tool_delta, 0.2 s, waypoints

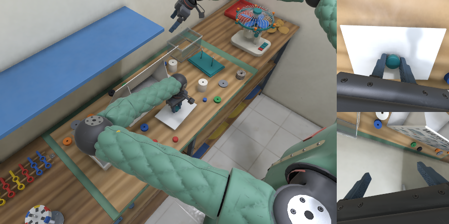R 19 675 1020, -58 82 4, -8 0 -100, 110. L 41 977 693, 0 100 0, -76 0 -65, 31. Base. Camera 1021, 0 82 57, 100 0 0

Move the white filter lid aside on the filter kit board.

R500499500500500500500 L500500505500500500515
